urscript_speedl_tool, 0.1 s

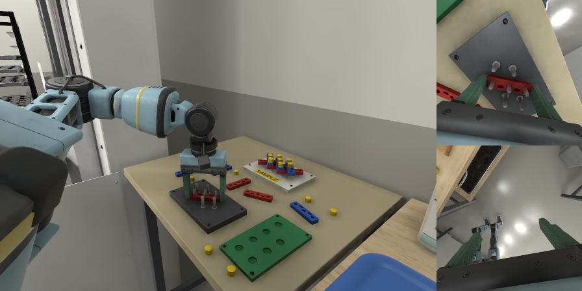R 102 92 -374, 0 100 0, 1 0 -100, 110. L -41 354 557, -1 100 0, -99 -1 16, 81. Base. Camera 388, -1 36 93, 100 2 0

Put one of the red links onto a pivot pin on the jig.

speedl(in_tool([0.000, 0.000, 0.000, 0.00, 0.00, 0.00]), a=5) # right
rq_move(0) # right
speedl(in_tool([0.000, 0.000, 0.000, 0.00, 0.00, 0.00]), a=5) # left
rq_move(89) # left
set_base([0.000, 0.000, 0.00])
